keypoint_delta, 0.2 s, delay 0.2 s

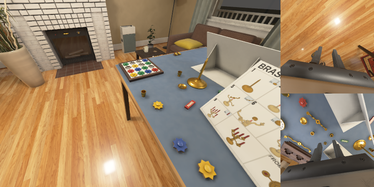R 629 147 301, 0 100 1, -98 0 18, 34. L -663 348 169, 0 100 0, 39 0 92, 34. Base. Camera 449, 0 67 74, 100 0 0

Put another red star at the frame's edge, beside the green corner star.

R499499500501500501501500501 L499500500501501499501501499 B446505394
